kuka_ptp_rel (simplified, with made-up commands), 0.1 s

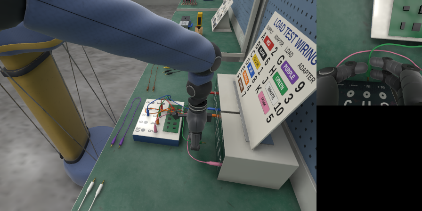R joints 87 54 -117 92 -59 -5 47, 747 -466 848, 3 -1 -100, 17 99 0, 3, tips 0 -14 159, 15 10 160, -15 13 160. Torso joints 852. Base. Camera 640 -906 1416, -5 76 -65, 100 2 -5

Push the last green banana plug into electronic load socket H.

PTP_REL {A1 -0.04, A2 -0.14, A3 0.17, A4 -0.59, A5 0.22, A6 0.19, A7 -0.37}
GRIP(0.5)
